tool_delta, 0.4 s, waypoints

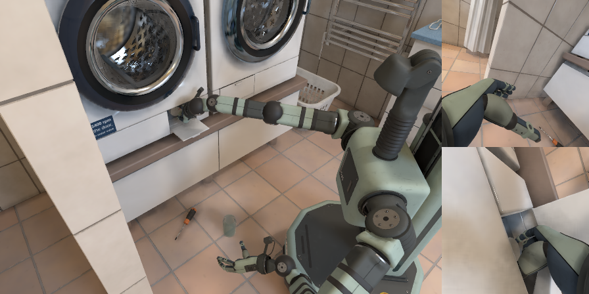R -203 777 1121, -77 10 63, 24 96 14, 35, tips 14 6 105, 13 71 106, 6 38 53, -8 37 47. L 26 1007 566, -51 34 79, 81 -12 57, 81, tips 13 10 103, 18 -89 104, 3 -89 105, -11 -90 102. Camera 1380, -1 67 75, 100 1 0

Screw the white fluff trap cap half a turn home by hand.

R499501500500500501502t500498500i500502500m500500500r500500500 L500500500
